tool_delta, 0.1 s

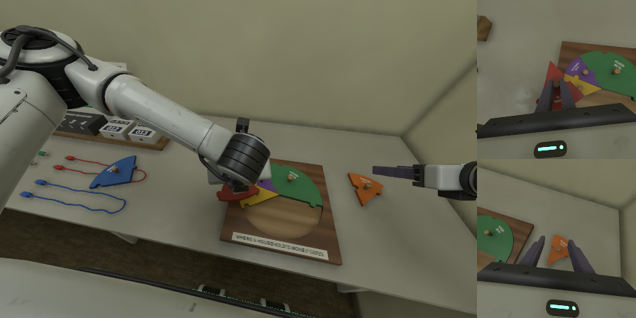R 437 363 283, 0 73 68, 100 0 0, 60. L -8 396 281, -6 87 49, 99 1 11, 17. Base. Head 10 48. Camera 1289, 0 74 67, 100 0 0

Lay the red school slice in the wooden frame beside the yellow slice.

R500500500 L499528499490500516483 B500500500
